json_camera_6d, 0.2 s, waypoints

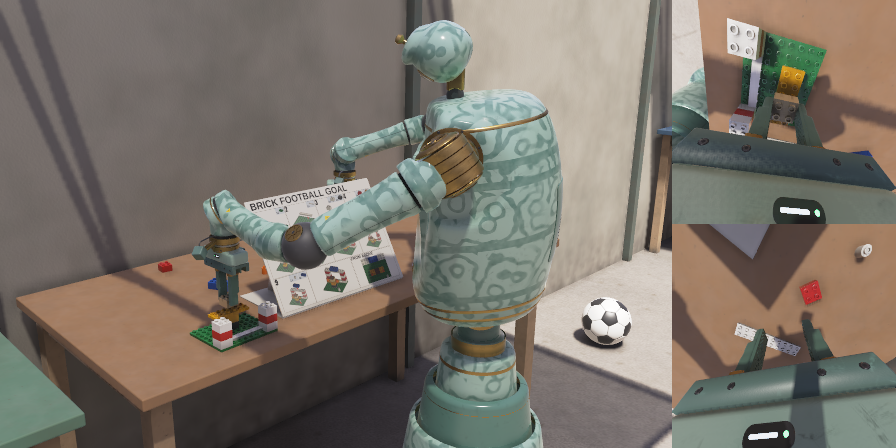R 29 -17 2156, 1 96 27, -100 2 -1, 50. L -249 170 1605, 1 96 28, -70 -19 69, 30. Base. Camera 692, -1 -96 -28
{"right": {"position": [0.029, -0.017, 2.156], "rotation": [0.009, 0.274, -0.962, -1.000, 0.017, -0.005], "gripper": 0.050}, "left": {"position": [-0.249, 0.170, 1.605], "rotation": [-0.712, 0.200, -0.673, -0.702, -0.189, 0.687], "gripper": 0.030}, "base": [0.000, 0.000, 0.000]}

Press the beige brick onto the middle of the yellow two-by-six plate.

{"right": {"position": [0.029, -0.017, 2.156], "rotation": [0.010, 0.273, -0.962, -1.000, 0.017, -0.005], "gripper": 0.050}, "left": {"position": [-0.250, 0.170, 1.607], "rotation": [-0.712, 0.199, -0.673, -0.702, -0.191, 0.686], "gripper": 0.021}, "base": [0.000, 0.000, 0.000]}
